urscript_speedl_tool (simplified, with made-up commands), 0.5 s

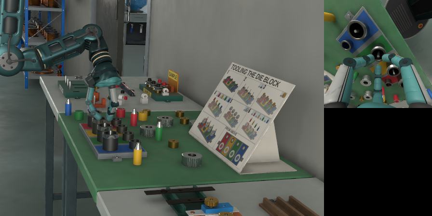R -148 398 1551, 6 100 -1, -62 5 78, 23, tips 0 -19 153, 18 10 153, -16 9 153. Base. Camera 1296, 1 23 97, 100 -6 0

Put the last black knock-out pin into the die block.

speedl(in_tool([-0.172, 0.102, -0.016, -0.05, 0.03, -0.12]), a=5)
rq_move(216)
set_thumb([0.000, 0.000, 0.000])
set_index([0.000, 0.000, 0.000])
set_middle([0.000, 0.000, 0.000])
set_base([0.000, 0.000, 0.000])
